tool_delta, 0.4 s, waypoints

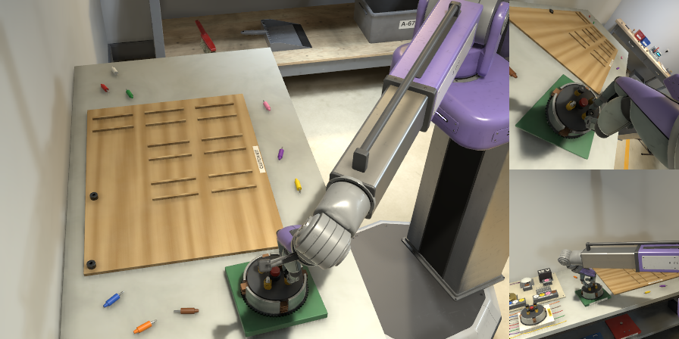R 65 897 720, 0 100 -1, -22 1 98, 0, tips 15 34 122, 17 60 122, 7 32 71, -8 29 65, -17 31 56. Base. Camera 1847, 0 67 74, 100 0 0

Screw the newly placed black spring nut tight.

R500500500499499502500t504515495i501488497m500500499r500500499l501500501 B500500500
